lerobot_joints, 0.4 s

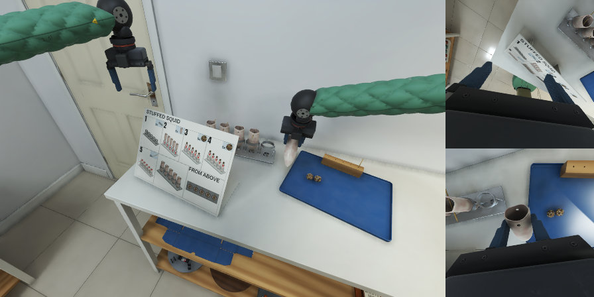R joints 111 51 -122 114 75 -68 -94, 770 -279 163, 30 -11 -95, -33 -94 0, 44. L joints 105 50 -93 97 -79 98 -133, 806 298 374, 0 0 -100, 0 -100 0, 110. Torso joints 727. Base. Camera 151 0 637, 77 0 -63, 0 -100 0
{"right_j1.pos": 110.6, "right_j2.pos": 51.0, "right_j3.pos": -121.7, "right_j4.pos": 114.4, "right_j5.pos": 75.3, "right_j6.pos": -67.9, "right_j7.pos": -94.3, "right_grip.pos": 40, "left_j1.pos": 105.4, "left_j2.pos": 50.4, "left_j3.pos": -92.6, "left_j4.pos": 97.1, "left_j5.pos": -79.4, "left_j6.pos": 97.7, "left_j7.pos": -132.8, "left_grip.pos": 100, "t1.pos": 727.3, "forward.pos": 0.0, "left.pos": 0.0, "turn_left.pos": 0.0}

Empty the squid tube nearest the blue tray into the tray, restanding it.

{"right_j1.pos": 110.5, "right_j2.pos": 47.7, "right_j3.pos": -122.9, "right_j4.pos": 117.2, "right_j5.pos": 55.6, "right_j6.pos": -69.4, "right_j7.pos": -81.3, "right_grip.pos": 31, "left_j1.pos": 105.4, "left_j2.pos": 50.4, "left_j3.pos": -92.6, "left_j4.pos": 97.1, "left_j5.pos": -79.4, "left_j6.pos": 97.7, "left_j7.pos": -132.8, "left_grip.pos": 100, "t1.pos": 727.2, "forward.pos": 0.0, "left.pos": 0.0, "turn_left.pos": 0.0}
